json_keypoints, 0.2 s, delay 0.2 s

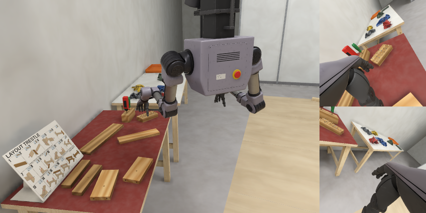R 499 -373 177, 0 0 -100, 100 0 0, 96, tips 15 -12 123, 26 105 124, 5 106 125, -16 106 122, -40 102 103. L 626 226 162, 0 0 -100, -100 0 0, 96, tips 15 12 123, 26 -105 124, 5 -106 125, -16 -106 122, -40 -102 103. Base. Camera -958 638 801, 89 -30 -34, -34 -94 -6
{"right": {"points": [499.2, -372.9, 297.4, 441.2, -373.0, 177.3, 557.2, -373.0, 177.4], "thumb": [15.0, -12.0, 123.1], "index": [25.9, 105.4, 124.4], "middle": [5.0, 106.3, 125.3], "ring": [-16.1, 106.2, 121.7], "little": [-39.7, 102.0, 103.2]}, "left": {"points": [625.9, 225.8, 281.9, 568.0, 225.7, 161.8, 684.0, 225.7, 161.9], "thumb": [15.0, 12.0, 123.1], "index": [25.9, -105.4, 124.4], "middle": [5.0, -106.2, 125.3], "ring": [-16.1, -106.3, 121.7], "little": [-39.7, -102.0, 103.2]}, "base": [0.0, 0.0, 0.000]}

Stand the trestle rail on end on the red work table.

{"right": {"points": [498.6, -372.6, 296.7, 440.6, -372.7, 176.7, 556.6, -372.6, 176.7]}, "left": {"points": [584.8, 271.9, 233.8, 526.8, 270.1, 113.8, 642.8, 273.7, 113.8]}, "base": [0.0, 0.2, 0.000]}
